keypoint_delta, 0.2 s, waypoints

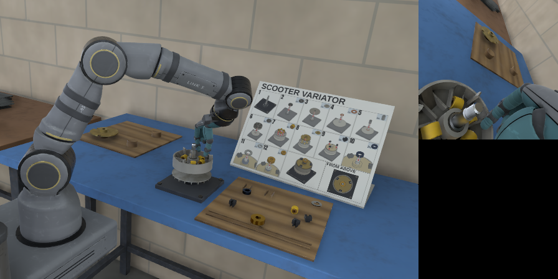R 14 352 926, -1 100 1, -55 -2 84, 11, tips 13 22 104, 13 56 105, 6 36 61. Base. Camera 456, 3 32 95, 100 -9 0

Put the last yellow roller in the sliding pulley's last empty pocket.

R525483481509500499511500511t500500500i500500500m500499501 B500500500
